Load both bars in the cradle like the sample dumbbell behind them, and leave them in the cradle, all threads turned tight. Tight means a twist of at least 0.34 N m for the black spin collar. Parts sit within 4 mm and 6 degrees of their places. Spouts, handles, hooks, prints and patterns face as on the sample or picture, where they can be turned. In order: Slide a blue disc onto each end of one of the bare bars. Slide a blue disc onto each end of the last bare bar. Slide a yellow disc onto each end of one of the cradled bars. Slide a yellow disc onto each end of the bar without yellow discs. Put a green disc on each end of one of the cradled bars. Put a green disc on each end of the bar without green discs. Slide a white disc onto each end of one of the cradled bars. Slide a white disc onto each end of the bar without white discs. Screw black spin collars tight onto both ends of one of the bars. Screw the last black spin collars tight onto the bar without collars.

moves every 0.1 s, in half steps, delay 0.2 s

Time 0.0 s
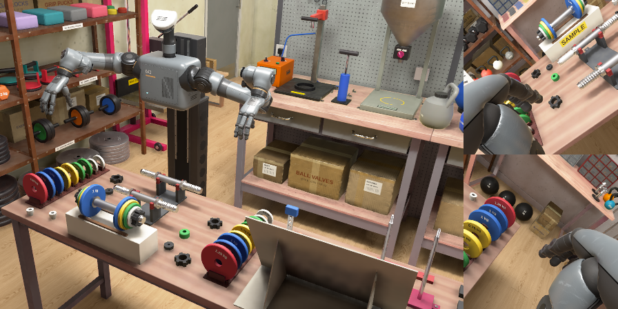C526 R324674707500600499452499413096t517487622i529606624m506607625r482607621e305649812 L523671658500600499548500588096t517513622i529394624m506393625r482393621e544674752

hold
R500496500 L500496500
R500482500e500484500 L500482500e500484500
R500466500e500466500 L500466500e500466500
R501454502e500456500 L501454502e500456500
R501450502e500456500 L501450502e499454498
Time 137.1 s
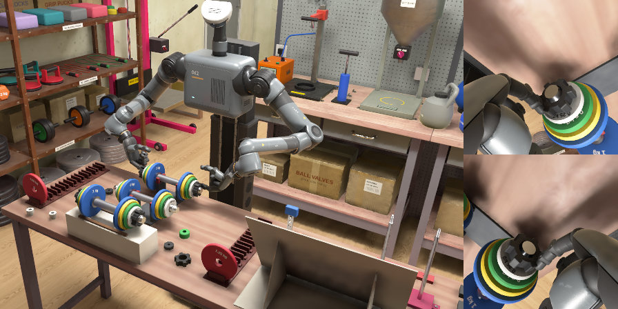C526 R422713669587499452497600492040t517507623i527584626m506544575r487540567e404688785 L485712633412501547492401485041t517493624i527414625m506456575r487459566e589682673

R495482491501500502500i500499499 L503512501497498502500i500499501
R493474483i500500499 L500520500
R488472475 L498528497e491512505
R481480462 L492532490e486516499
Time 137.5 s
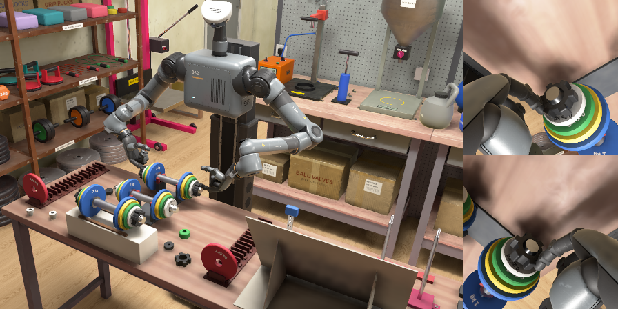C526 R422711668588500452496600492039t517508623i527582625m506544575r487540567e403687784 L485713633411501546493401487040t517493624i527415625m506456575r487459566e589683674

R475492452i500503500 L488534482e481514490
R477514451500496500500i500504500 L483526473i500499499
R482534460500494500500 L480516468
R493548479501494502500i500503500 L479502466
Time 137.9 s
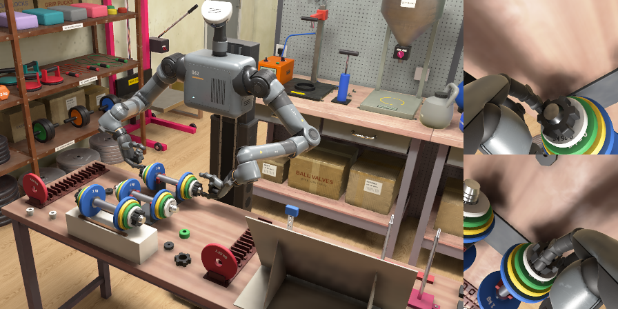C526 R418707660588500452496600492040t517508623i527583625m506544575r487540567e399688777 L483720630411500546493401486041t517493624i527414626m506456575r487459566e586685673

R502554499501494502500 L479490466
R513546520501494502500 L482478471
R521534534501496502500 L486470478
R526512543499496503500 L493462488i500501500
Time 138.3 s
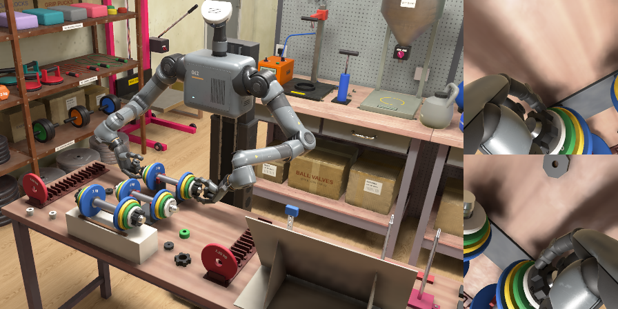C526 R417718657590500457496600492041t517508623i527585625m506544575r487540567e397690769 L479720623411500546493401486041t517493624i527413625m506456575r487459566e581687667

R528490546499494503500 L497458499i500502500
R523468537501494502500e506490531 L503460510
R514452522500494500500 L508464518i500503500
R503446501500492500500i500496501 L516474528i500504501
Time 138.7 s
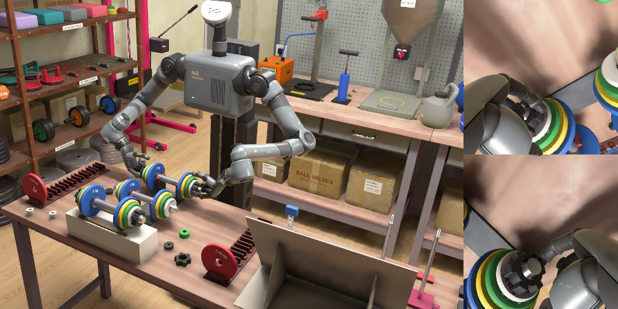C526 R422719666592502460494600492042t517508623i527588625m506544575r487540567e400689777 L477712621411501546492401487042t517493624i527412625m506456575r487459566e580686664

R491446480498492501500i499494501 L518484533
R482458464497494502500i499493501 L516496532
R482478460496494505500i500497500 L512504525502500499500i500501500
R488496470485494510500 L506508515510500494500
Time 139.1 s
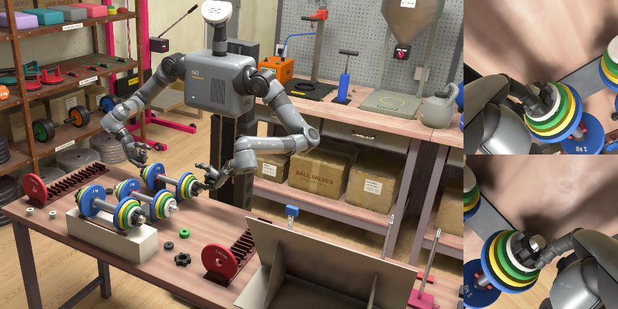C526 R423708666593503465494600492041t517507623i527585625m506544575r487540567e398687777 L480707627411501546493401487040t517493624i527416625m506456575r487459566e585683667

R491502484472494516500 L505506509519502489500i500499500
R498492497467496518500i500501500 L504496507526502485500
R499486498467500518500i500502499 L504490507530502483500i500497500
R493506488468500516500i500502499 L505508509531500482500i501496499
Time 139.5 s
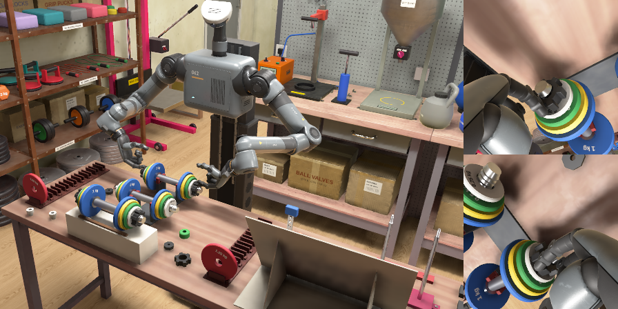C526 R420707661595506468486597479039t517508623i527582625m506544575r487540567e396687772 L482708630411501546487403478038t517492624i527418625m506456575r487459566e587683668

R488530475468500516500i500502500 L505534513534500483500
R489548476469500518500 L501554506534500483500i500499500
R493558488469502518500 L495558491531502482500
R503562505469502518500 L486556476531502482500
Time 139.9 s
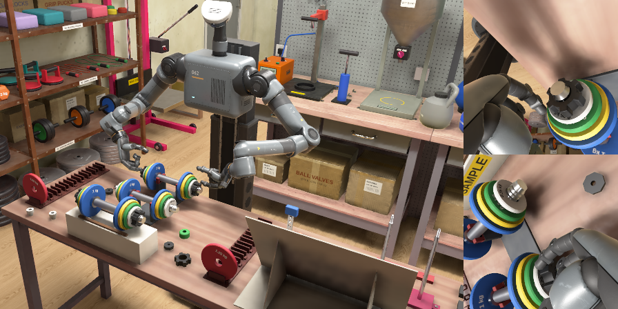C526 R419710658594511467474586456040t517508623i527585625m506544575r487540567e400690775 L483712632411501546476414455040t517492624i527414625m506456575r487459566e584682664

R510558517470500517500 L480546468530500483500
R509536516481500511500 L485526477517500489500
R503512505 L495508491504500495500
R501500502
